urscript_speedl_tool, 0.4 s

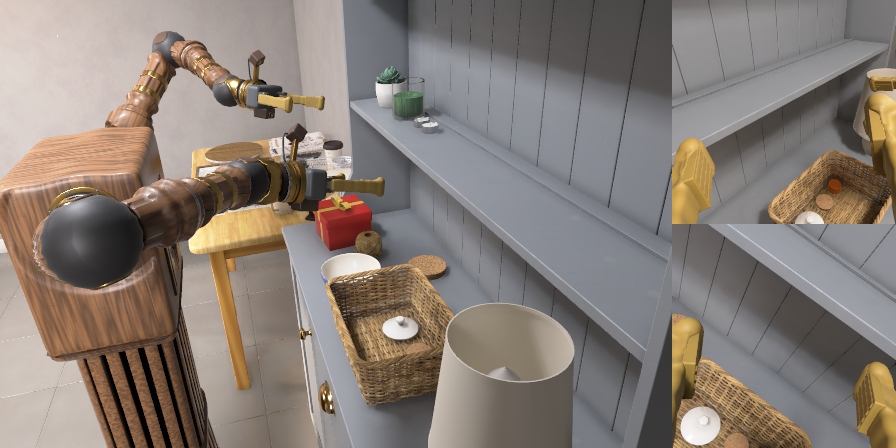R 11 345 838, 82 29 50, 56 -20 -80, 100. L -86 255 1077, 84 7 -54, -52 -21 -83, 100. Camera 736, -3 45 89, 100 8 0

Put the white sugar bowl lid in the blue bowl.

speedl(in_tool([-0.128, -0.056, 0.123, -0.06, -0.59, 0.27]), a=5) # right
rq_move(102) # right
speedl(in_tool([0.000, 0.000, 0.000, 0.00, 0.00, 0.00]), a=5) # left
rq_move(0) # left
